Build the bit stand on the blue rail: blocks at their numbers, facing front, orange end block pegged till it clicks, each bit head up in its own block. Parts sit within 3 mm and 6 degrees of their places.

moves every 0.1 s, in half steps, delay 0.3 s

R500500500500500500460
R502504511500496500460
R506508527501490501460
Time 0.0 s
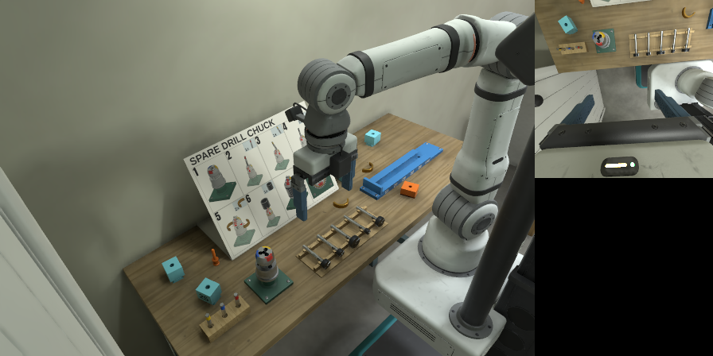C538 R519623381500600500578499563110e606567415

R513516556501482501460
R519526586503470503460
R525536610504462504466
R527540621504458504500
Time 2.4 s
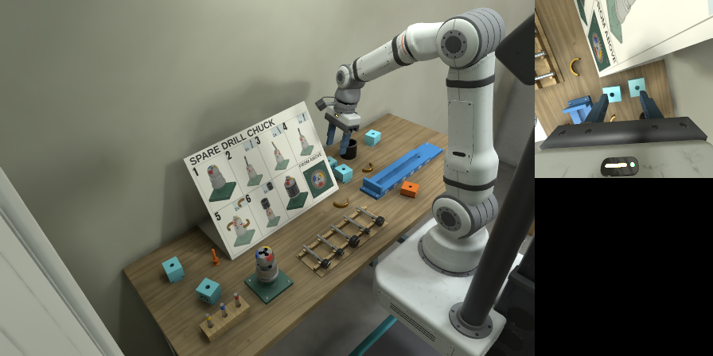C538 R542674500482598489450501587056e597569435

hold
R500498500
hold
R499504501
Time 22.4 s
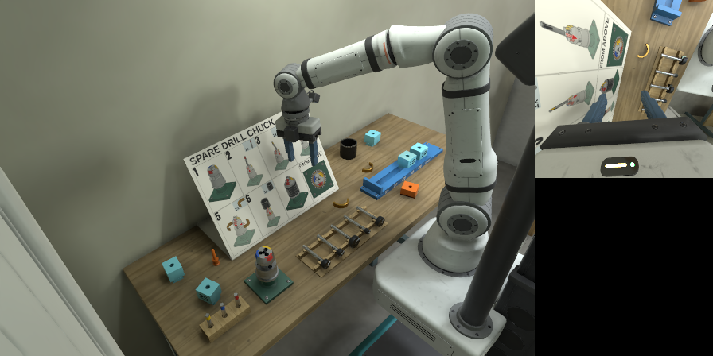C538 R512656457510599493586488451062e588569425

R411534397500438506500
R411532397500436506500
R411532397500436506500
R410532396498434507500
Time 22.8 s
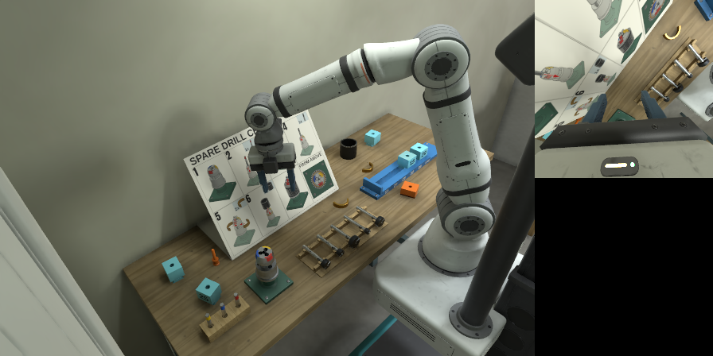C538 R495663436510599500599490491062e575572422

R410532396497434506500
R410532396497434506500
R410534396494436505500
R415534399494438505500
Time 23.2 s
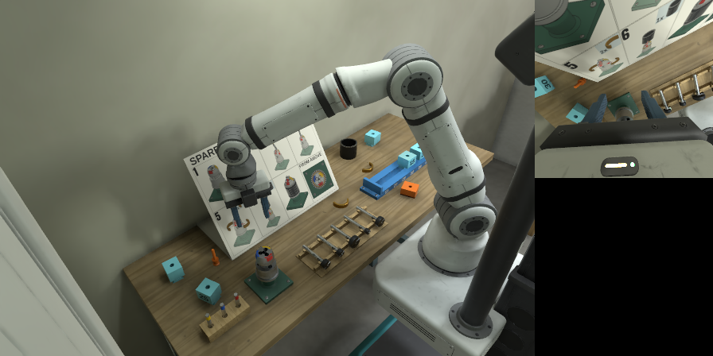C538 R477669416506600503593493535062e561578415

R423534408496442504500
R439528428496456504500
R460522453497470503500
R480510478
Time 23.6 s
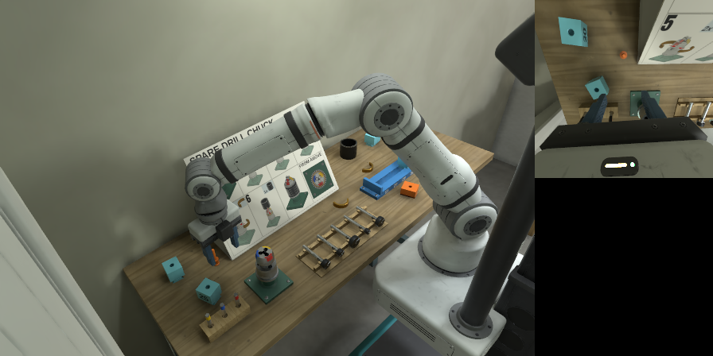C538 R459675395502600502569497573062e546589407

R493504493499494501500
R499500499
hold
hold
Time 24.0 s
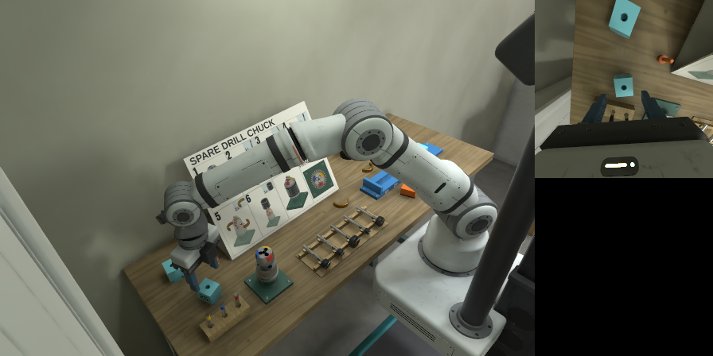C538 R450680384500600501550499587062e538597402

R499508501
R499516501
R497534503
R497548503
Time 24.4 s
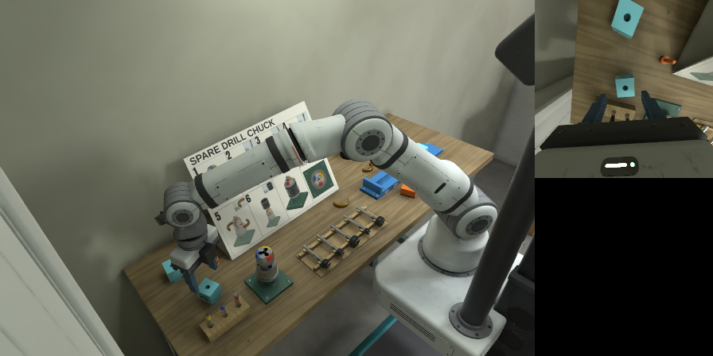C538 R450680384500600500549500587062e538596402

R498556504
R499550501
R500534500
R500520500500500500460
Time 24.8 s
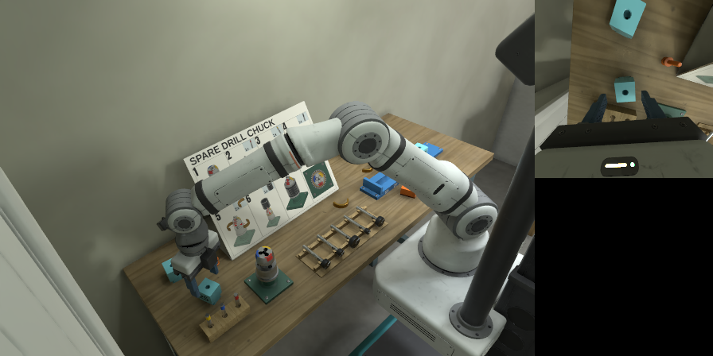C538 R450686385500600500549500587062e537598402

R500510500500500500460
R500504500500500500460
R500500500500500500460
R500500500500500500460
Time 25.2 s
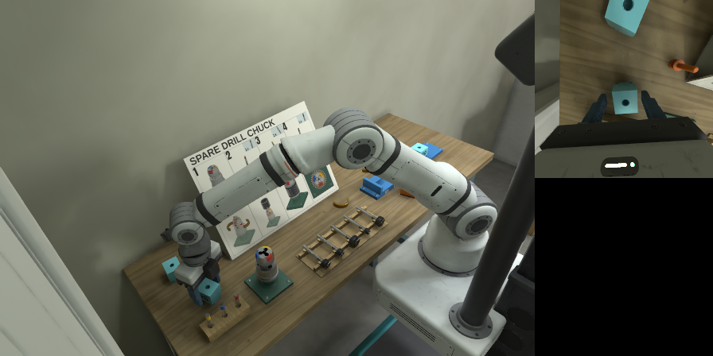C538 R449694385500600500549500587059e535601402

hold
hold
hold
hold
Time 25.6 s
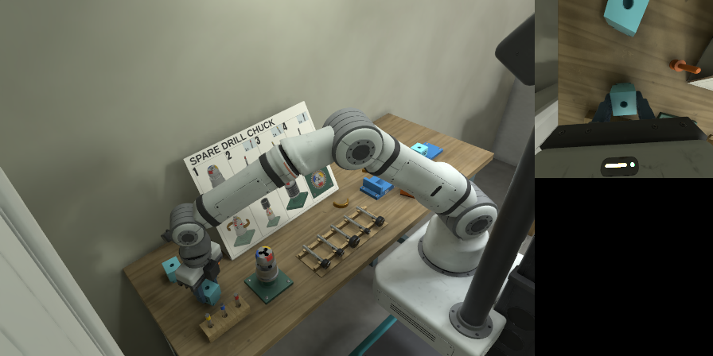C538 R449695385500600500549500587039e534601402

R504486504500498500500
R511472512
R528452531500494500500
R549444553500490500500
R570448577497486500500
R585460590497484500500
R594472596499482499500
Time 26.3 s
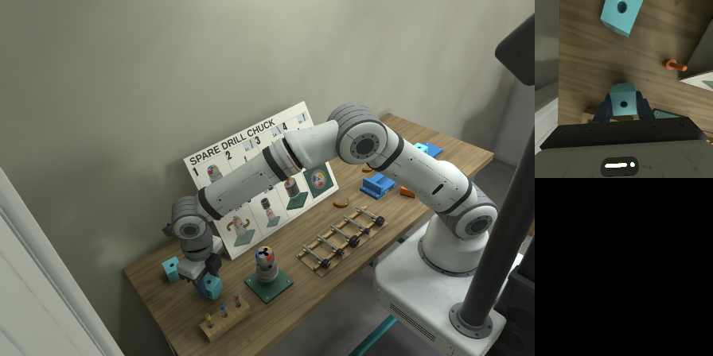C538 R452690388500600500548500588039e538597403

R599478593499480499500
R605484588499478499500
R611486585499478499500
R615488581500478497500
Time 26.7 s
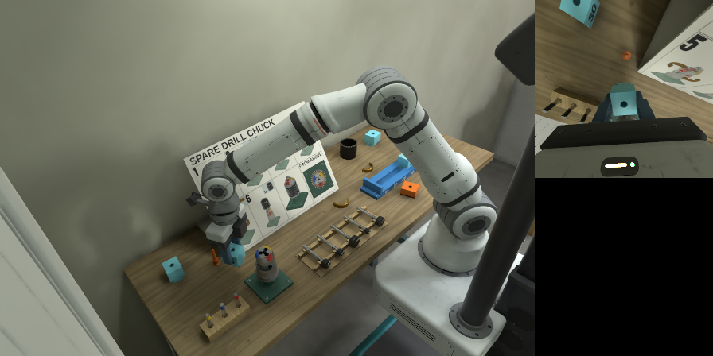C538 R468681405499600498538502593039e553584412

R616490578501478499500
R616492578501476499500
R616490578501476499500
R616492578500476497500
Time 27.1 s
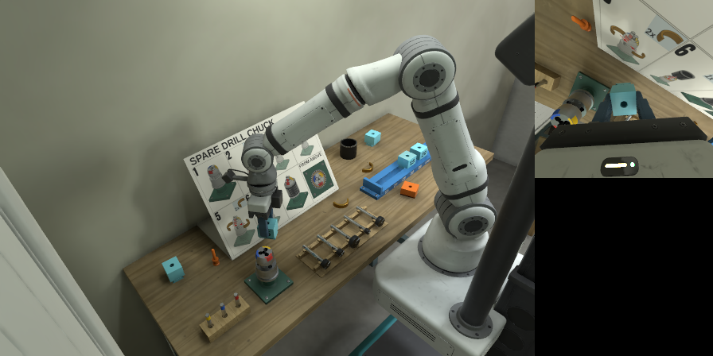C538 R493678424500600496521503598039e576572420

R616492578501478499500
R614492580501478499500
R614492583501478499500
R614494583501478499500
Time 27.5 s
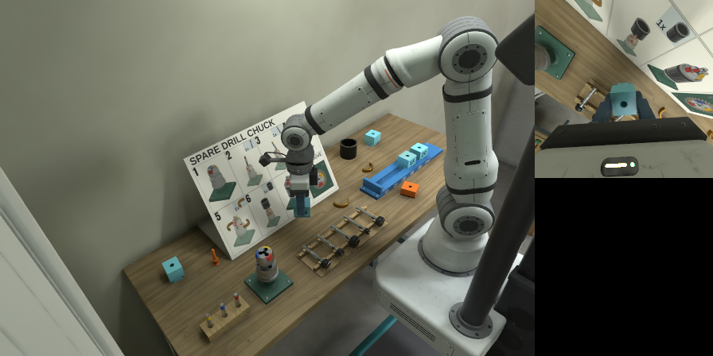C538 R517676439501600496505504600039e595568420

R613494584504478499500
R614494585504478499500
R614496585503478497500
R614496585501478499500
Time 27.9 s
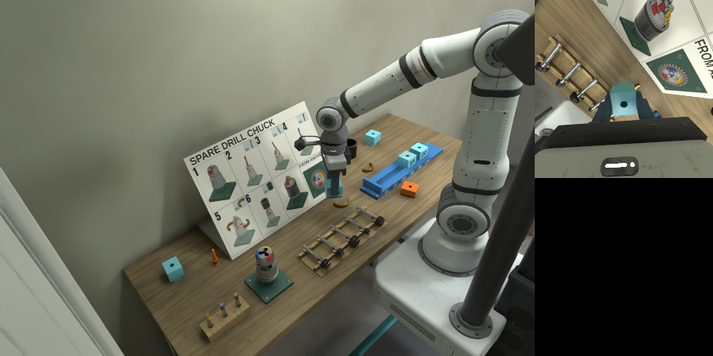C538 R540675455501600496490504599039e608567416

R612496587501480499500
R612496587504480499500
R612496590504478499500
R614496588501478499500
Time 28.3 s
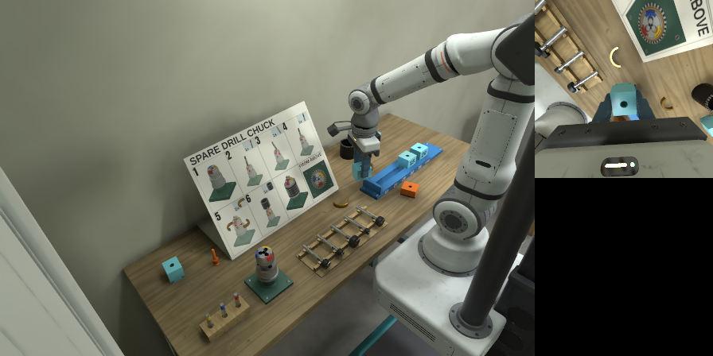C538 R563674472500600497475503597039e612567411

R614498588501478499500
R612500590501478499500
R614500588503480497500
R614502588501480499500
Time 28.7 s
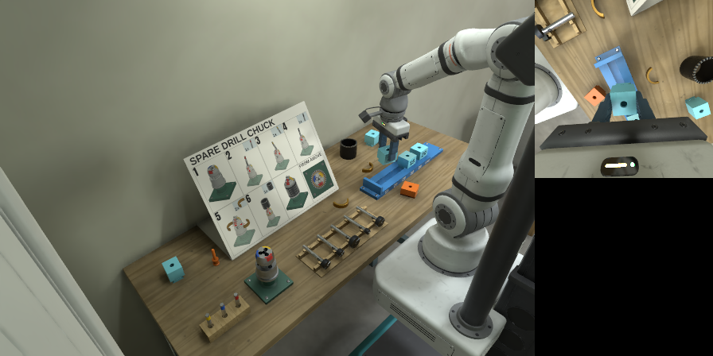C538 R582674487500600498462501593039e610567413

R612506587501478499500
R606516582501480499500
R593528575501482499500
R566546554501486499500
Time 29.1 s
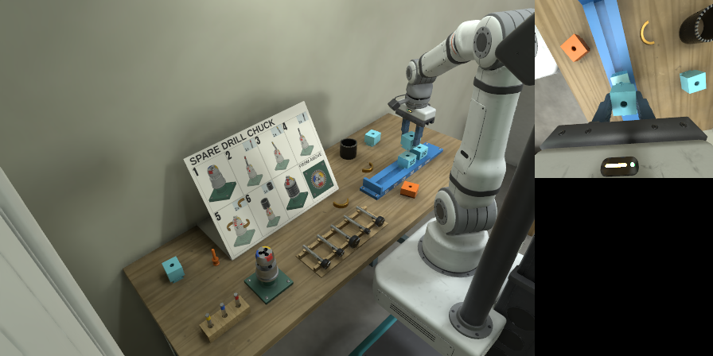C538 R608674506499600499448501585039e609567429

R536560530501490499500
R511556509
R500540500
R496520498
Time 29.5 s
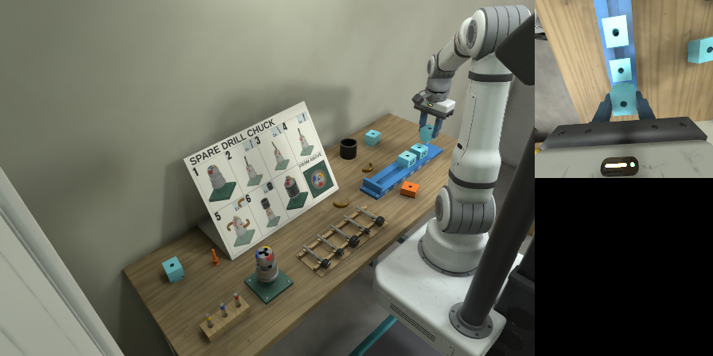C538 R624681518499600499438500579039e613571443

hold
hold
hold
R500502500
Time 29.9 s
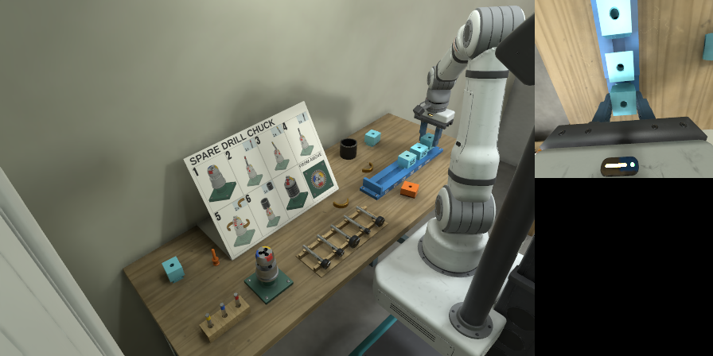C538 R624688519500600500437500578039e613571446

R499508499
R496514496500498500500
R492516494
R486514488
R478510482
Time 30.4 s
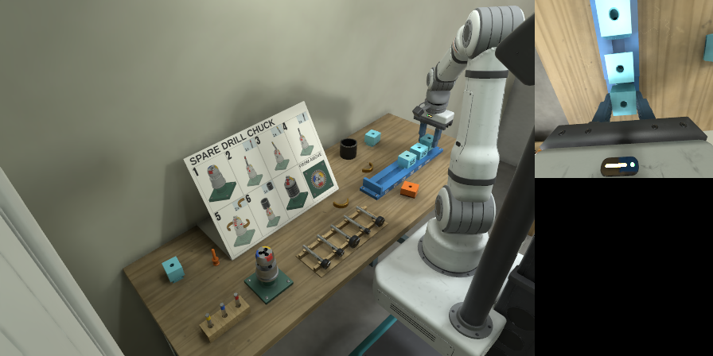C538 R624689518500600500437500578039e613572447

R471504478
R467504473
R463504472
R466504474
